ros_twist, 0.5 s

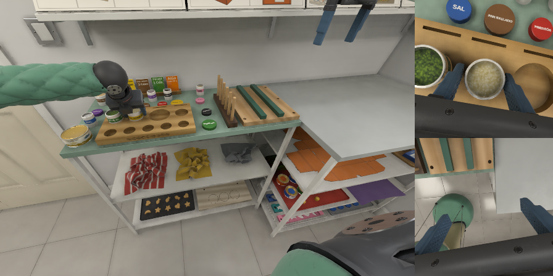R 505 -542 309, 0 0 -100, 0 -100 0, 110. L 744 60 47, 50 -7 -87, -14 -99 0, 62. Base. Camera 138 -31 397, 70 -25 -67, -34 -94 0

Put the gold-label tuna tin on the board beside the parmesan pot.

right_twist: {linear: {x: 0.000, y: 0.000, z: 0.000}, angular: {x: 0.00, y: 0.00, z: 0.00}}
right_gripper: {position: 0.110}
left_twist: {linear: {x: -0.001, y: 0.001, z: 0.053}, angular: {x: -0.01, y: 0.01, z: 0.00}}
left_gripper: {position: 0.062}
cmd_vel: {linear: {x: 0.000, y: 0.000}, angular: {z: 0.000}}
